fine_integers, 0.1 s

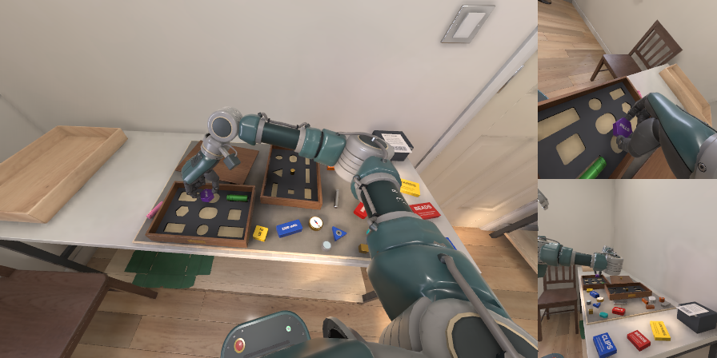R 481 80 89, 0 -1 -100, -15 99 -1, 18, tips 15 24 124, 16 70 125, 6 45 63, -10 42 56, -22 42 51. Base. Head -14 49. Camera 129 -22 515, 63 -16 -76, -25 -97 0
48148,7984,8878,2322,-31318,204,1802,1531,2406,12397,1554,6959,12492,634,4458,6295,-993,4210,5595,-2184,4169,5073,0,0,0,-2514,8534

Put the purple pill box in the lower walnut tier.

48389,13275,8642,2733,-31305,62,296,1623,4063,11994,1747,5364,12090,634,4460,6286,-1044,4163,5653,-2147,4170,5060,7,3,2,-2491,8529
